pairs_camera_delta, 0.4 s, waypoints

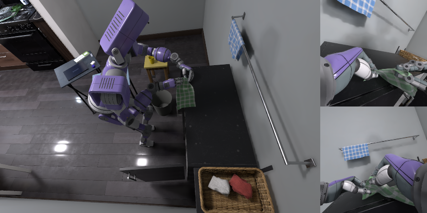R 152 -203 1124, 84 -31 45, 49 7 -87, 0, tips 14 37 126, 19 50 125, 3 48 126, -13 47 122. L 218 -202 1172, 5 100 0, -91 4 41, 0, tips 14 -38 125, 19 -51 126, 4 -50 125, -13 -47 122. Base. Camera 1750, -15 -52 -84

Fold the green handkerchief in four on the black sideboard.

R: position x=+0 y=+1 z=+0 rotation rx=+0.2 ry=-0.8 rz=-0.1 grip=+1 thumb thumb_x=+4 thumb_y=+27 thumb_z=-11 index index_x=+1 index_y=-15 index_z=-6 middle middle_x=+1 middle_y=-7 middle_z=-4 ring ring_x=+0 ring_y=+0 ring_z=+0 | L: position x=+0 y=+0 z=-2 rotation rx=+1.4 ry=+3.6 rz=+0.5 thumb thumb_x=+2 thumb_y=-14 thumb_z=-4 index index_x=+1 index_y=+9 index_z=-3 middle middle_x=+0 middle_y=+5 middle_z=-2 ring ring_x=+0 ring_y=+0 ring_z=+0 | base forward=+0 left=+0 turn_left=+0.0
